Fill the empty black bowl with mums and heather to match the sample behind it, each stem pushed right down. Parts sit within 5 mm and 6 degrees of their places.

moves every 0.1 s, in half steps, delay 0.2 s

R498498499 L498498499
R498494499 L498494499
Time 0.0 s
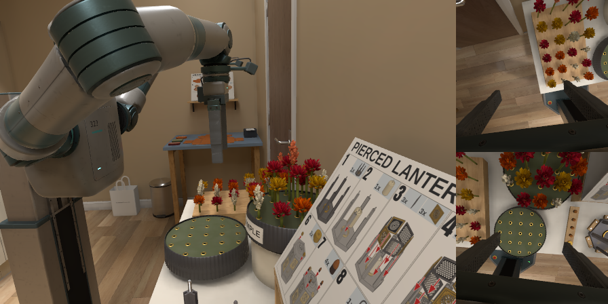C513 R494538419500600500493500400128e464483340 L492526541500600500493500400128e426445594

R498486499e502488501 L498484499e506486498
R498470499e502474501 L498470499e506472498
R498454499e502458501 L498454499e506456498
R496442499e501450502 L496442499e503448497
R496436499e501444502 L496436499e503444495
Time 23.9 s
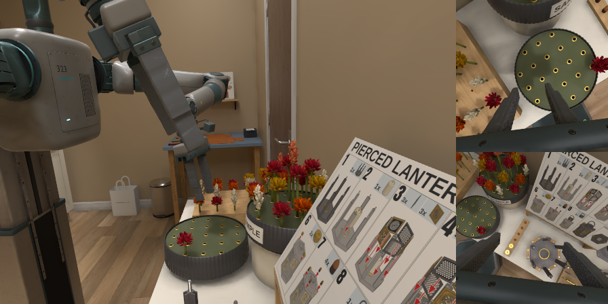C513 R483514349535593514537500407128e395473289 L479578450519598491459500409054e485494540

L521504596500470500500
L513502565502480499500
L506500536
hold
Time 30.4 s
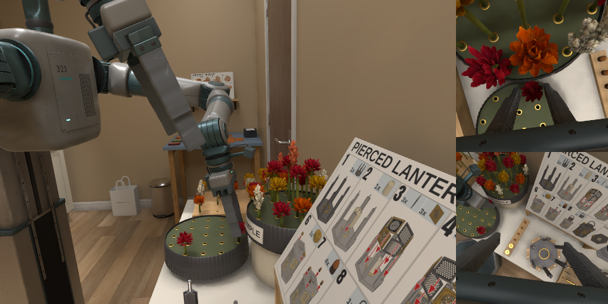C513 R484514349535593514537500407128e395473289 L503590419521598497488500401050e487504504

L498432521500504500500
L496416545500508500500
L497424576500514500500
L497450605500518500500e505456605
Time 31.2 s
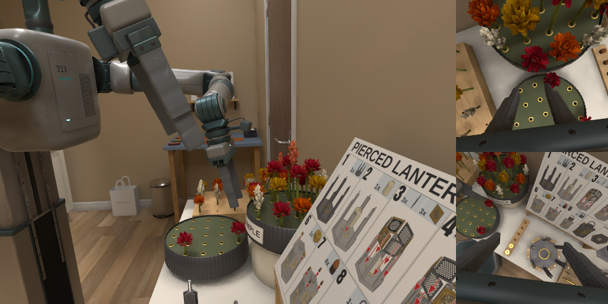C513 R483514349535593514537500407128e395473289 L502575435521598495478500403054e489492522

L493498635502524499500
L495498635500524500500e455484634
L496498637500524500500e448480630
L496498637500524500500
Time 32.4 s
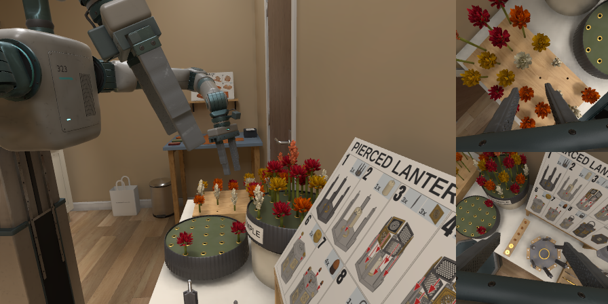C513 R483514349535593514537500407128e395473289 L501575503517598487439500421054e460485588

L497502563500510500500
L497502534
hold
hold
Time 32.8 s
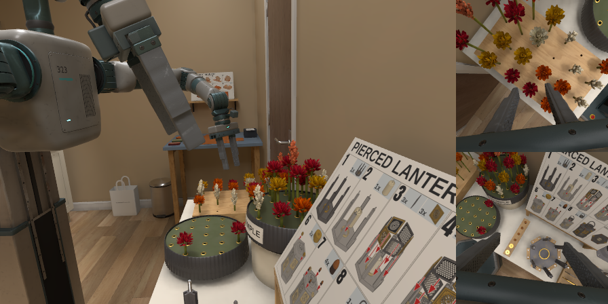C513 R483514350535593514537500407128e395474289 L500576520516598485431500428054e447484599

L498498501
hold
L498502501
L499528502
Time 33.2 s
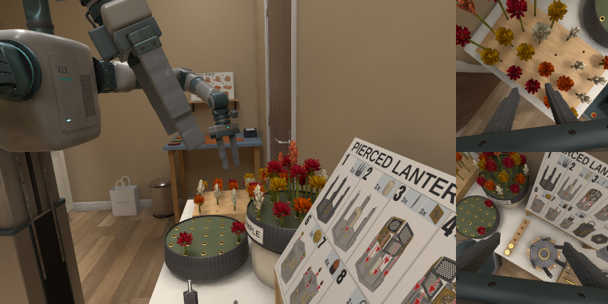C513 R484514349535593514537500407128e395474289 L500576522515598486431500428054e446484600

L499558502
L499582502500502500500
L498588501e518538482
L498574501e515530485
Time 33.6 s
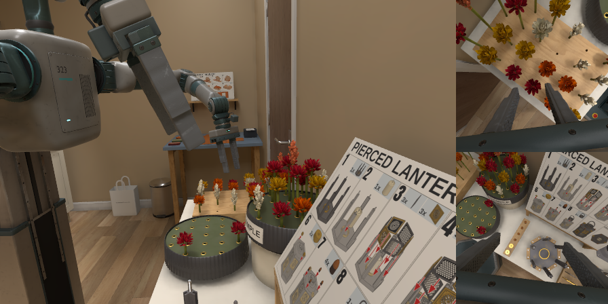C513 R483514349535593514537500407128e395474289 L500580522515598486431500428054e447486599

L496552501e511520488
L498528501
hold
hold
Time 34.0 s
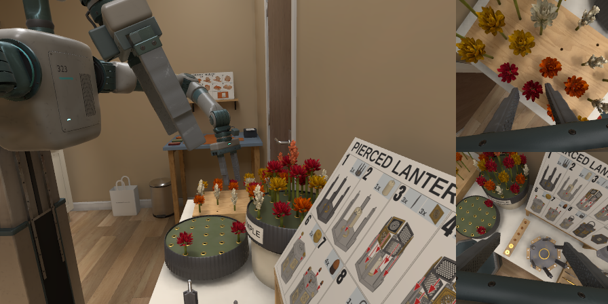C513 R484514350535593514537500407128e395473289 L500594522515598486430500429054e449492597

L498498501500500500480
hold
hold
hold
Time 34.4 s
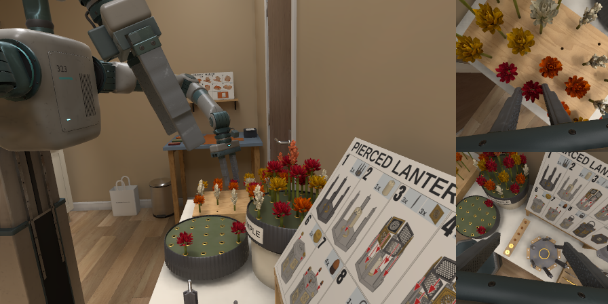C513 R483514349535593514537500407128e395473289 L500595522515598485430500429038e449492597

L498494501
L498472501500500500494
L498442501
L498406501
L494382493
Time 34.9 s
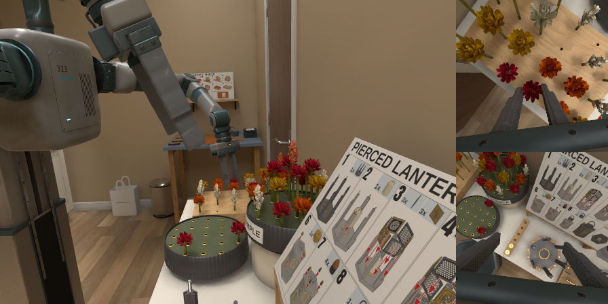C513 R484514349535593514537500407128e395473289 L500593522515598486430500429038e449492597

L482376474e499446504
L469386449
L453410422
L443432402
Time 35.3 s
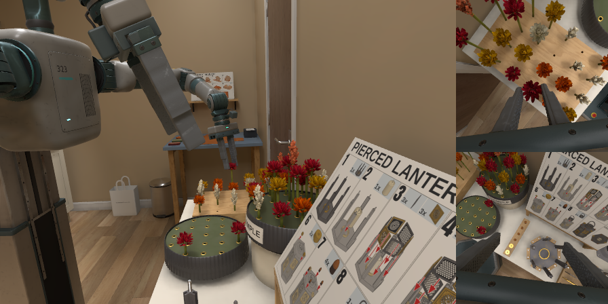C513 R483514350535593514537500407128e395473289 L500576521516598485430500429038e447485599

L435452392
L434464386e575486428
L431484383e583492413
L431500383e586504402
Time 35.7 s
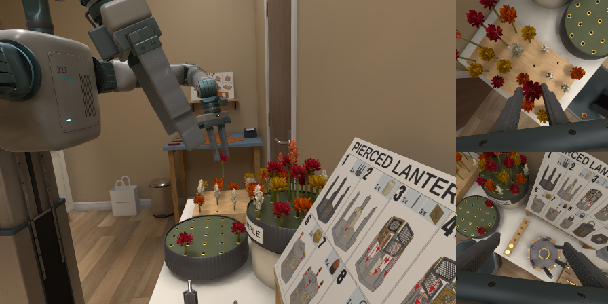C513 R484514349535593514537500407128e395474289 L490562503515598486430501429038e454479594

L430516381e589520389
L433524382e584528380
L433528382
L431530385
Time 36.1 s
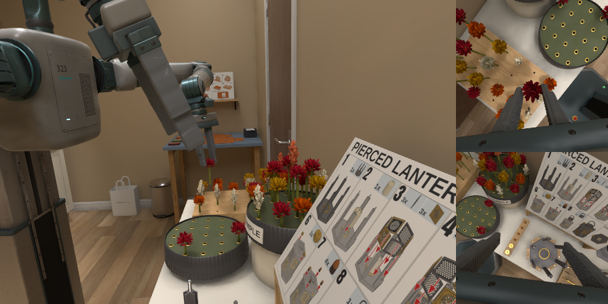C513 R483514349535593514537500407128e395473289 L480562486515598486430501428038e468479578

L431530383
L431530385
L432530388e543542348
L436528396e532540358
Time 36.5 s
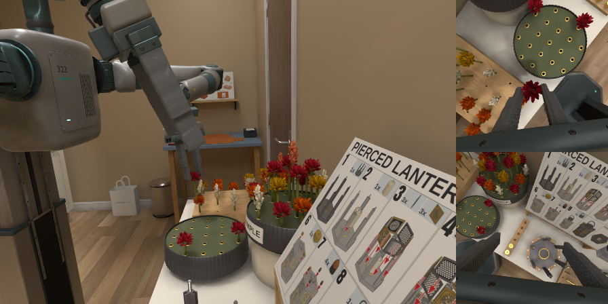C513 R484514349535593514537500407128e395473289 L468568463515598486430501429038e481486555

L446524414
L458518435
L474510462
hold
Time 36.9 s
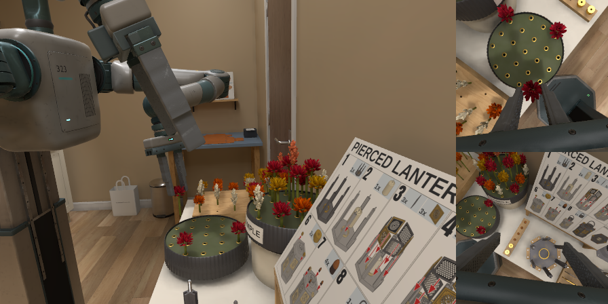C513 R483514349535593514537500407128e395473289 L458573446515598486430501429038e488493530

hold
hold
hold
L498498501
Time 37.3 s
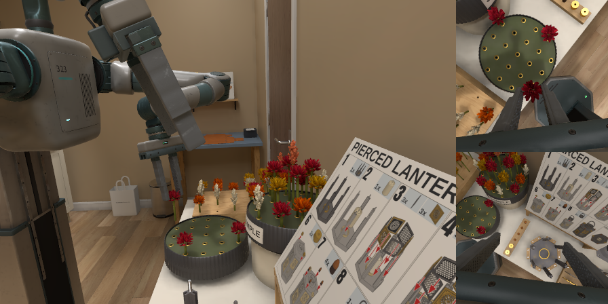C513 R483514349535593514537500407128e396473289 L456574442515598486430500429038e488495524

L498506501
L501520502
L501532504
L501536504
L501540502
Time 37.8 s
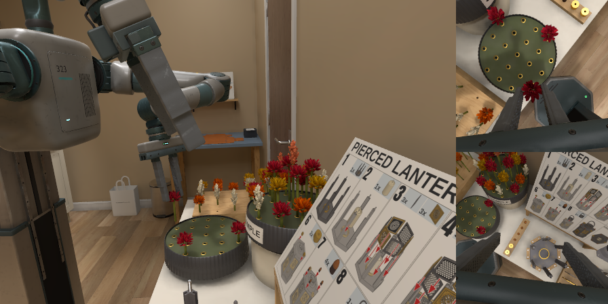C513 R483514349535593514537500407128e395473289 L456575442515598486430500429038e488496524

L499552502
L498558501
L499554502
L499540502
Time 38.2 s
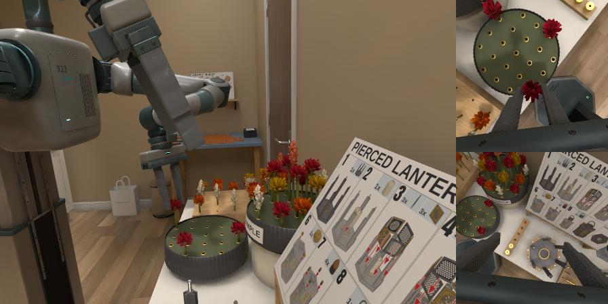C513 R483514349535593514537500407128e395473289 L456582442515598486430500429038e487502524

hold
hold
hold
L499502502500502500511
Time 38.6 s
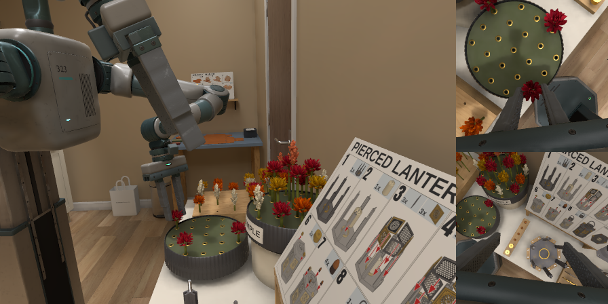C513 R483514349535593514537500407128e395473289 L457590442515598486430500429038e486508525

hold
hold
hold
L496494501
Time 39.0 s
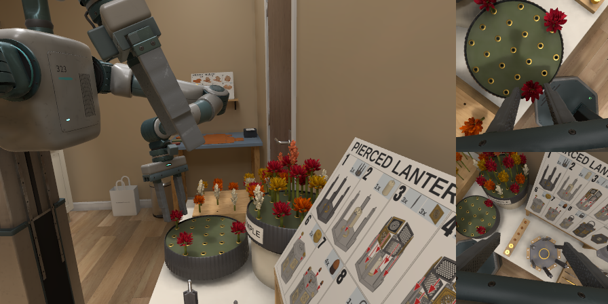C513 R483514349535593514537500407128e395473289 L457590442515598486430500429049e486508525

L497472503e506476498
L502446508e509454504
L515424525e510434528
L530418546e505428559
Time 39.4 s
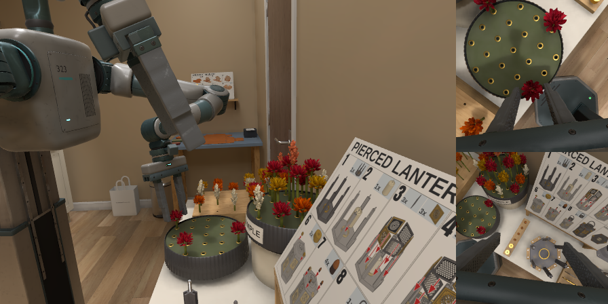C513 R483514349535593514537500407128e395473289 L456590442515598486429500429049e486507525

L548436572e494432595
L563462590500498500504e483444620
L571484602
L577494607
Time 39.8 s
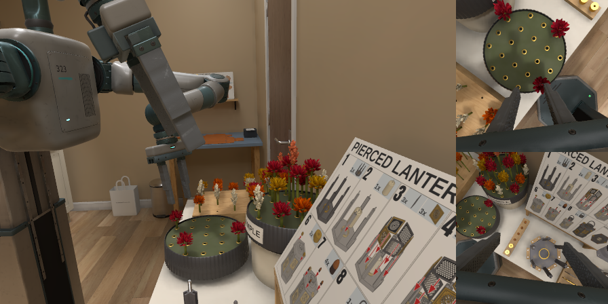C513 R483514349535593514537500407128e395473289 L460578446515598486429500429049e487496533

L577498607
L577498607
L577498607
L577498607e443472600
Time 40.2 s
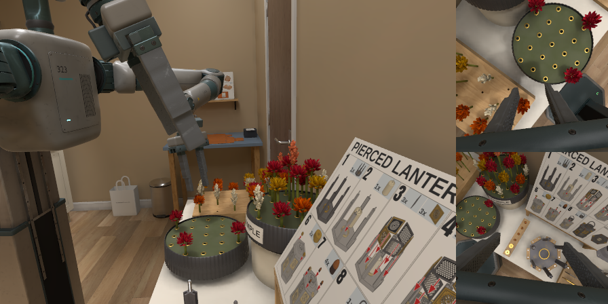C513 R484514349535593514537500407128e395473289 L474575465515598485430500429053e481490556

L577498607
L577496607
L577498607
L577496607
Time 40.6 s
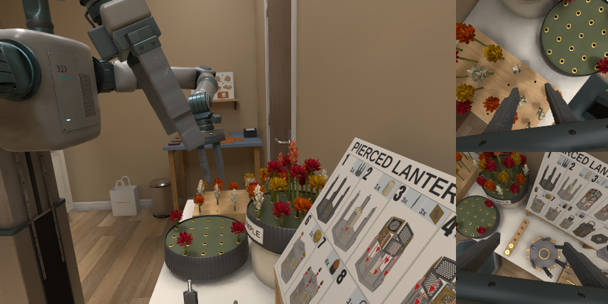C513 R483514349535593514537500407128e395473289 L487575483515598485430500429053e471485574

L577498607
L577498607e456490548
L574498604e465486537
L570496596e472490527
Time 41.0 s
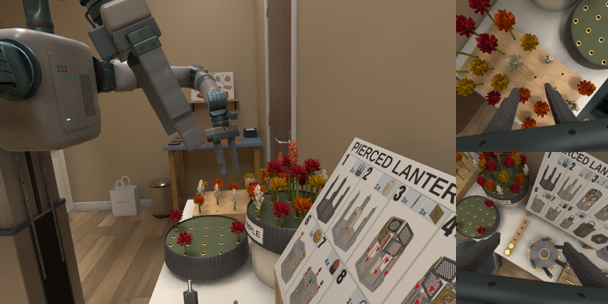C513 R483514349535593514537500407128e395473289 L500575501515598485430500429053e461483586

L559496581
L545496562
L526498538
hold
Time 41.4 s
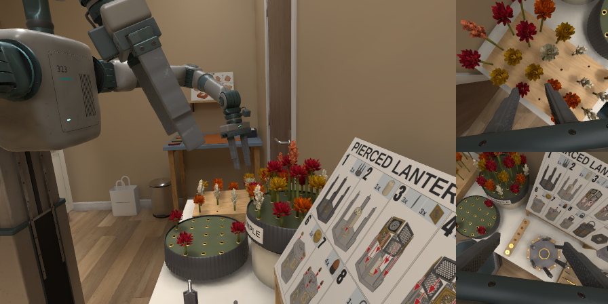C513 R483514349535593514537500407128e395473289 L512575517515598485430500429053e455481592

L502498506
hold
hold
L496532501
L496566501
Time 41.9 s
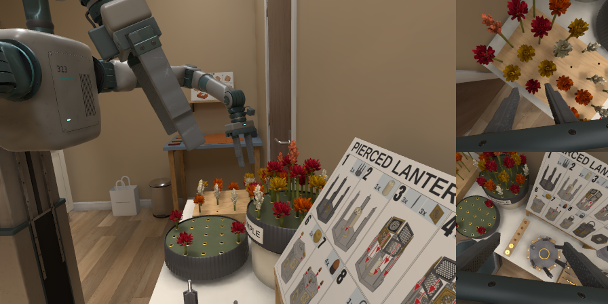C513 R483514349535593514537500407128e395473289 L516575522515598485430500429053e454481594

L496592501
L498594501e517544480
L498578501e514534483
L498554501
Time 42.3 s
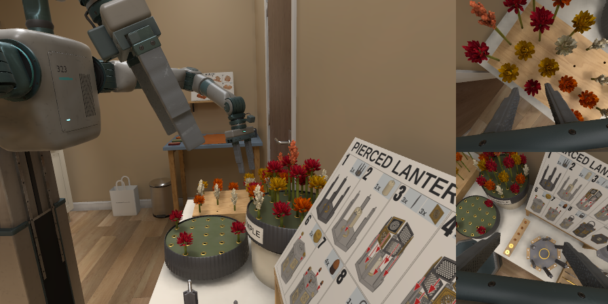C513 R483514349535593514537500407128e395473289 L516583522515598486430500429053e455486592

L496530501
hold
hold
L498498501500500500481
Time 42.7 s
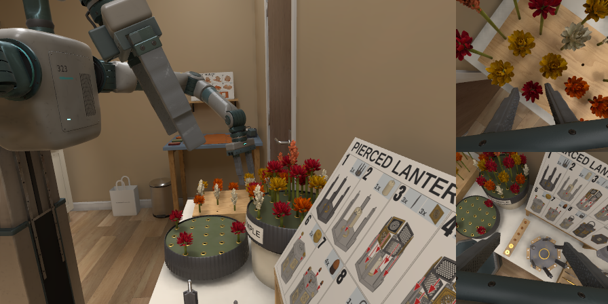C513 R484514349535593514537500407128e395473289 L516594522515598486430500429053e457491590

hold
hold
hold
L498494501499500498494
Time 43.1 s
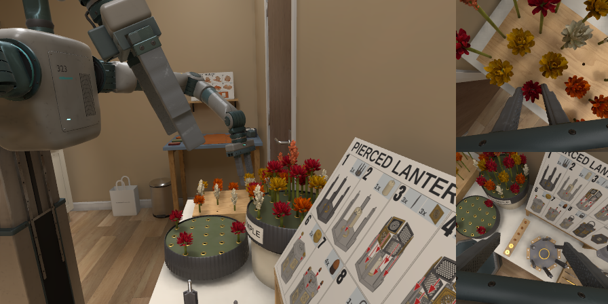C513 R483514349535593514537500407128e395473289 L516595522515598486430500429038e457491590

L498472501
L498444501
L498412501
L497390497
L492378488e495444510
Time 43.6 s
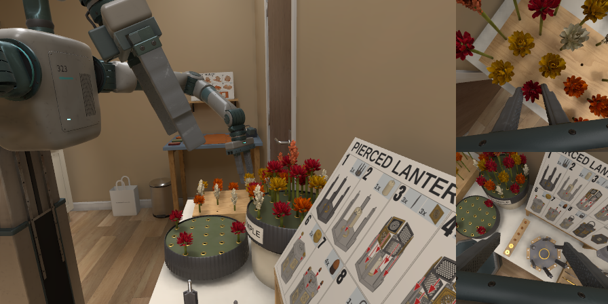C513 R484514349535593514537500407128e395473289 L516591522515598486430501429038e456489591

Re504502501 L489374478501500502500e501440502
L484376465e508440491
L480384454e513444486
L472410431
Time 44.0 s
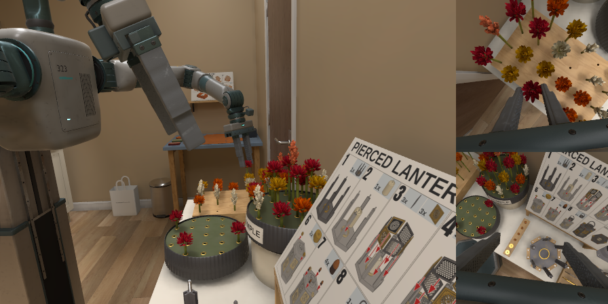C513 R483514350535593514537500407128e395473289 L515572520516598485430501429038e454480594

L464442411
L457478396
L455502386
L453516382e567502420
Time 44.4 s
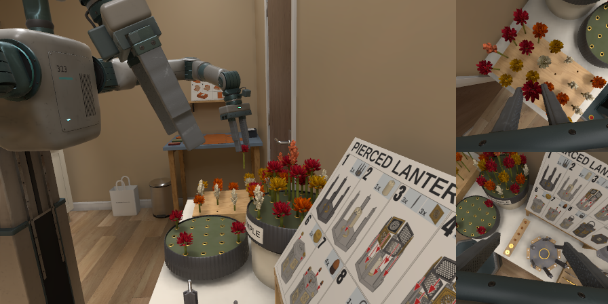C513 R483514349535593514537500407128e395473289 L511556510515598486430501429038e457472590

L453522380e566504418
L453524382e566508410
L454528384e564516404
L455538386e561526401
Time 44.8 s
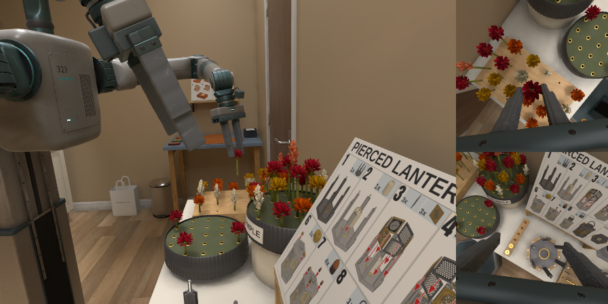C513 R484514349535593514537500407128e395474289 L504558490515598486430501429038e468472578

L456548392e555538397
L458556398e549544403
L462556405e542546407
L467546422e531540418
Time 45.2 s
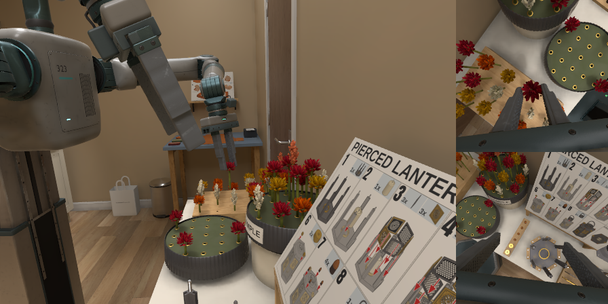C513 R483514349535593514537500407128e395473289 L497564470515598486430501429038e478475561

L475536441e522530439
L484520465e512520463
hold
L495502497
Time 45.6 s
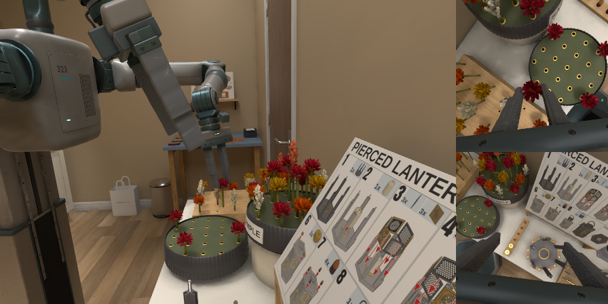C513 R484514349535593514537500407128e395473289 L492572456515598486430501429038e484482547

hold
hold
hold
L499514502
L499528502
